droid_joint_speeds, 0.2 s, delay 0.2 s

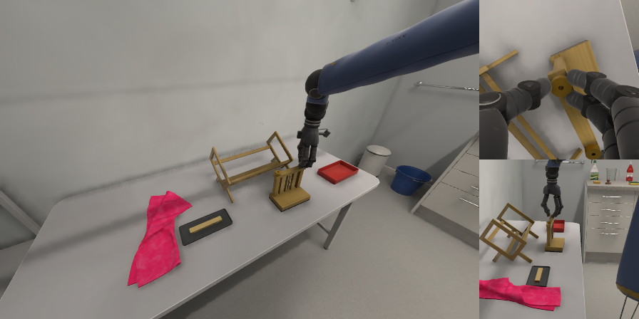R joints 130 15 -136 94 -55 37 -30, 829 -91 183, 0 0 -100, -97 -25 0, 17, tips 0 -21 176, 15 19 177, -15 19 178. Torso joints 509. Base. Camera 143 20 596, 81 23 -54, 27 -96 0

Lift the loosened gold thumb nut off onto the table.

[0.14, -0.16, -0.28, 0.03, 0.37, 0.14, -1.82, 0.99, 0.000, 0.000, 0.000, 0.000, 0.000, 0.000, 0.000, 0.000, 0.000, 0.001, 0.000, 0.000, 0.00]
